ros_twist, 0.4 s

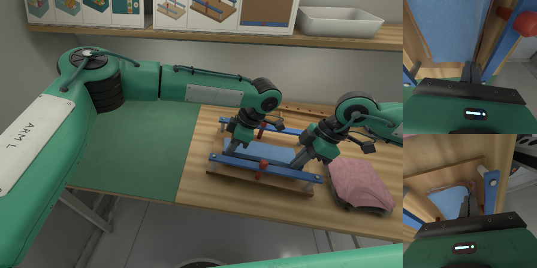R 402 -326 74, -5 31 -95, -93 34 16, 2. L 472 -137 73, -7 31 -95, -93 33 18, 2. Base. Head -6 46. Camera 135 -11 514, 69 -7 -72, -10 -99 0

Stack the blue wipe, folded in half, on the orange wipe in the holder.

right_twist: {linear: {x: -0.002, y: 0.001, z: -0.004}, angular: {x: 0.01, y: 0.01, z: 0.00}}
right_gripper: {position: 0.003}
left_twist: {linear: {x: -0.004, y: 0.002, z: -0.005}, angular: {x: 0.01, y: 0.01, z: 0.00}}
left_gripper: {position: 0.002}
cmd_vel: {linear: {x: 0.000, y: 0.000}, angular: {z: 0.000}}
head: {pan: 0.00, tilt: 0.00}
